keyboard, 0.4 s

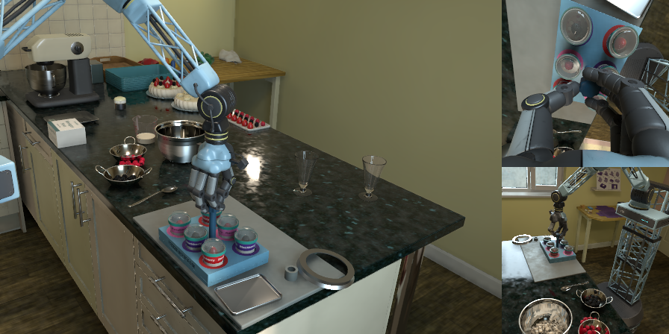R -67 614 1143, -1 100 -1, -63 -1 -78, 32, tips 0 -21 173, 30 4 171, 0 35 179, -30 11 174. Camera 782, 2 41 91, 100 -5 0

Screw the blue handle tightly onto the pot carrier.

> d4 w2 e9 x15 index 0 1 1
